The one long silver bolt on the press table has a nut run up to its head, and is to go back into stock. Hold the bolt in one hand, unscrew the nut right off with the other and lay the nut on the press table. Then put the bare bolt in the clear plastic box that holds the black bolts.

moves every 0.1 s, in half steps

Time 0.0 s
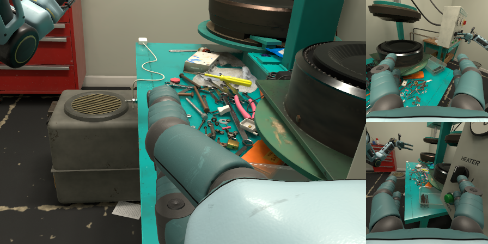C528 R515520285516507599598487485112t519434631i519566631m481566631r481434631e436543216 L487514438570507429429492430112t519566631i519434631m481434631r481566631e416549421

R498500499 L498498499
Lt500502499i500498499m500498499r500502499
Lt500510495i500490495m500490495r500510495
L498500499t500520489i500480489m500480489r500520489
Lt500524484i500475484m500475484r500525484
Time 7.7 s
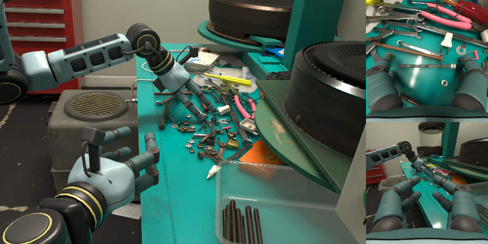C528 R487571361533500594594500467023t519480631i519520631m481520631r481480631e417569253 L515594455560577523537498407112t519573627i519427627m481425626r481573627e413565412

hold
L503498500
L506498499
L510498503
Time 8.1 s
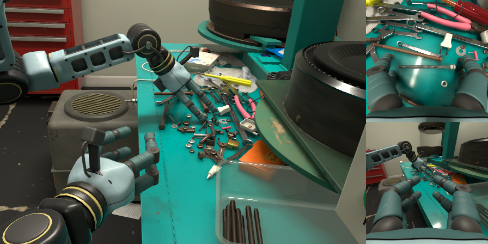C528 R487571361533500594594500467023t519480631i519520631m481520631r481480631e417569253 L515594455560577523537498407112t519573627i519427627m481426627r481573627e413565413

L515500504
L518502507
L519502505
hold
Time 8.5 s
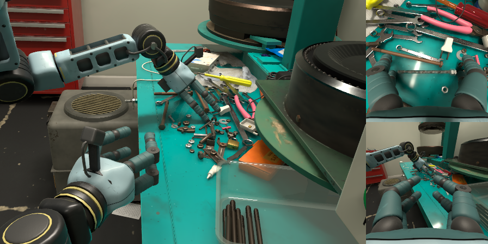C528 R487571361533500594594500467023t519480631i519520631m481520631r481480631e417569253 L518594456560577523537498407112t519573627i519427627m481426627r481573627e416565414

L507500501
Lm500501500
hold
Lm500502500
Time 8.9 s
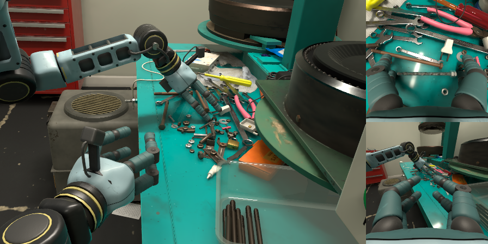C528 R487571361533500594594500467023t519480631i519520631m481520631r481480631e417569253 L519594457560577523537499407112t519573627i519427627m481425626r481574627e417565414

hold
hold
Lm500502501
Lt500489504i500511504m500510505r500489504
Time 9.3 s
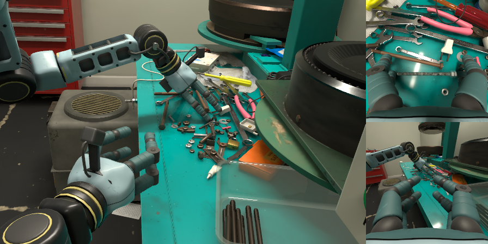C528 R487571361533500594594500467023t519480631i519520631m481520631r481480631e417569253 L519594457560577523537499407112t519573627i519427627m481426626r481573627e417565414

hold
Li500508503m500510505r500490504
Li500505501m500498499r500505498
Lt500496501i500506502m500503501r500489504
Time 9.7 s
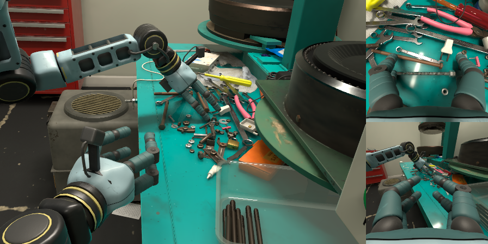C528 R487571361533500594594500467023t519480631i519520631m481520631r481480631e417569253 L519594457560577523537499407110t519563631i519437631m481427627r481570628e417565414

Lt500494502i500508503m500506503r500486505
Lm500507503
Li500505502r500487504
hold
Li500502500
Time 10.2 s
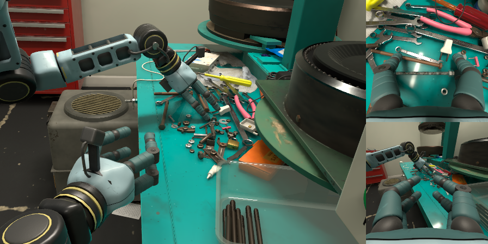C528 R487571361533500594594500467023t519480631i519520631m481520631r481480631e417569253 L519594456560577523537498407096t519557633i519445634m481426627r481566630e417565414

hold
L500498500497500498500
L499496502494500498500
L499494502492500497500
L499492502491500495500
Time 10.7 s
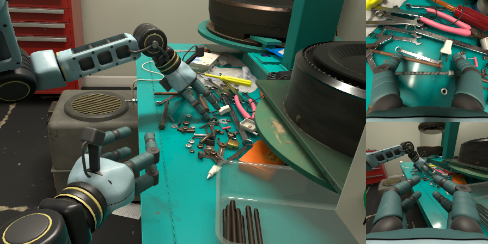C528 R487571361533500594594500467023t519480631i519520631m481520631r481480631e417569253 L519594457561577521537496407095t519557633i519446633m481426626r481565630e417565414

L499492502491500495500e502504497
L497494500491500495500
L498496499
Lm500509504
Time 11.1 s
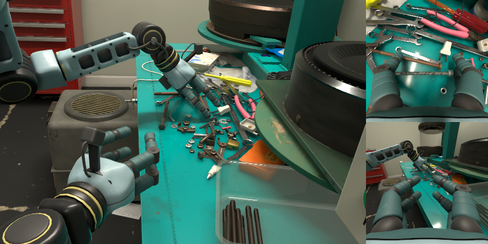C528 R487571361533500594594500467023t519480631i519520631m481520631r481480631e417569253 L519593457562576517537491408095t519557633i519446633m481425626r481564631e417566414

hold
hold
L497498498500506500500
L494498495500512500500
L489498494498518499500
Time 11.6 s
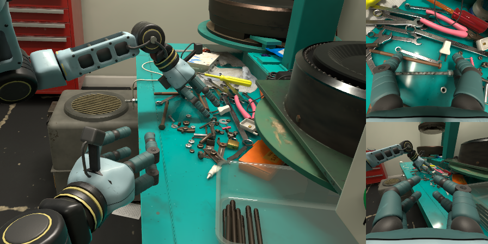C528 R487571361533500594594500467023t519480631i519520631m481520631r481480631e417569253 L518593457563576516535491407095t519557633i519446633m481425626r481564631e417565415

L488498493498522499500
L487498494498524499500
L487498494500524500500
L487500494500524500500
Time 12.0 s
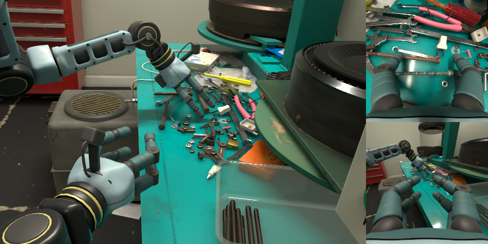C528 R487571361533500594594500467023t519480631i519520631m481520631r481480631e417569253 L516593456564576508523490403095t519557633i519446633m481425626r481564631e414563417

L487500494500524500500
L487500494500522500500
L489498494500520500500
L493500497503514500500
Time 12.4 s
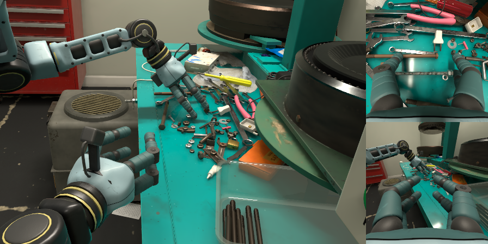C528 R487571361533500594594500467023t519480631i519520631m481520631r481480631e417569253 L515593455565576500511491401095t519557633i519446633m481425626r481564631e412561419

L495502496504508501500
L497502498504504501500
hold
hold
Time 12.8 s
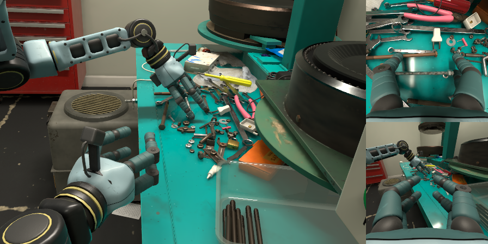C528 R487571361533500594594500467023t519480631i519520631m481520631r481480631e417569253 L514593455565576499508493401095t519557633i519446633m481425626r481564631e412561420

L500500497
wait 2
Lt500501499i500498499m500509504r500492502
Lt500506498i500492498m500507503r500498501
Lt500512497i500486496m500505503r500505499
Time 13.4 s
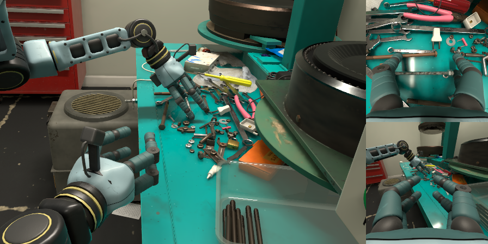C528 R487571361533500594594500467023t519480631i519520631m481520631r481480631e417569253 L514593454564577499507493401099t519558632i519444633m481425626r481564630e412561420

Lt500513497i500485496m500504503r500507498
Lm500504503r500506498
Lt500504498m500505502
Li500498499m500505502r500501499
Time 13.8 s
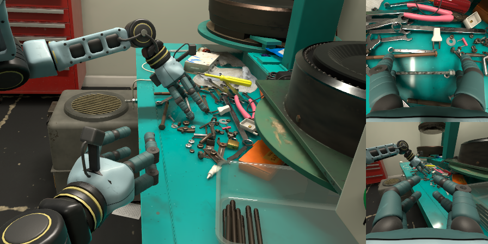C528 R487571361533500594594500467023t519480631i519520631m481520631r481480631e417569253 L514593455564577500507493401112t519571629i519429629m481426627r481571628e411561420

Lm500506502
hold
Lm500506503
L500488497m500506503
L500468497m500506503
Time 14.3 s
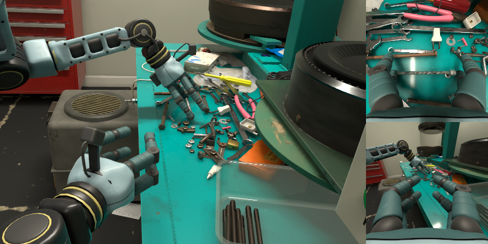C528 R487571361533500594594500467023t519480631i519520631m481520631r481480631e417569253 L514592454564577500507493400112t519571628i519429629m481430629r481571628e411561420

L500460497e503496505
L498466499m500501500
Lm500498499
Lm500497498
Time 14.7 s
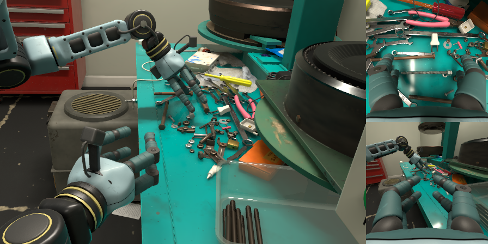C528 R487571361533500594594500467023t519480631i519520631m481520631r481480631e417569253 L514588454564577499507493401112t519571628i519429629m481432629r481571628e412560420

hold
Lm500498499
hold
L500486497500496500500t500488503i500513502m500509503r500490503
L499462494500488500500m500510503
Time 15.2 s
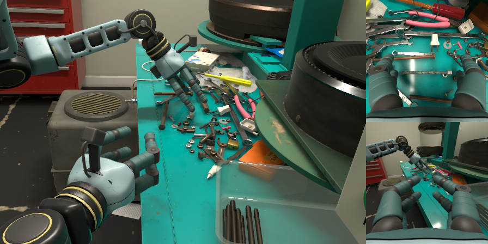C528 R487571361533500594594500467023t519480631i519520631m481520631r481480631e417569253 L514588455564576499507493401112t519571628i519429629m481429628r481571628e412560420

L499452492497478500500t500491503
L497458488496468502500t500486501i500514501m500514501r500486501
L496476486493462502500t500488500i500513500m500513500r500487500
L496488486492458504500t500489499i500513500m500512500r500488500
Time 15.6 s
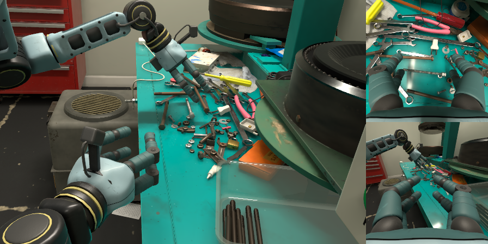C528 R487571361533500594594500467023t519480631i519520631m481520631r481480631e417569253 L514581453563577507522491403088t519552632i519448631m481446631r481555631e412561420

L496496486492456504500t500490500i500512500m500511500r500488500e512520476
L497498488492456504500t500488500i500512500m500512500r500487500e516522474
L497500488493456502500t500488500i500512500m500512500r500488500
L497500485493456502500t500489500i500512500m500512500r500488500
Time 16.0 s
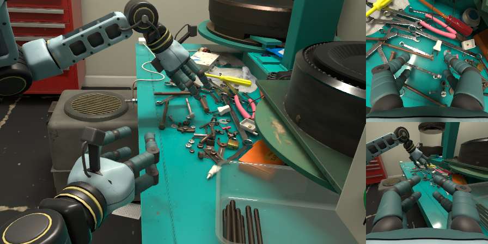C528 R487571361533500594594500467023t519480631i519520631m481520631r481480631e417569253 L513581452559579518545487411061t519539631i519462631m481459631r481541631e414564416

L496500486493456502500t500488500i500512500m500512500r500488500
L497498485492456504500t500488500i500512500m500512500r500488500
L497498488492456504500t500488500i500512500m500512500r500488500e517504498
L498498486492456504500t500494500i500505500m500512500r500488500e513496513
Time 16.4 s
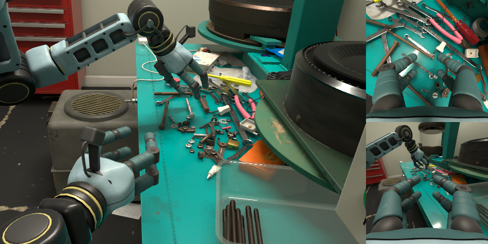C528 R487571361533500594594500467023t519480631i519520631m481520631r481480631e417569253 L513581450552581528565485425033t519524631i519475631m481472631r481528631e417566413

L497498488493458502500t500495500i500505500m500506500r500495500e510488523
L496500486492458504500t500497500i500504500m500506500r500495500e513488526
L497500488492456504500t500496499i500506499m500504499r500496499e516486528
L497500488492456504500t500491497i500513496m500512496r500487496e519482533
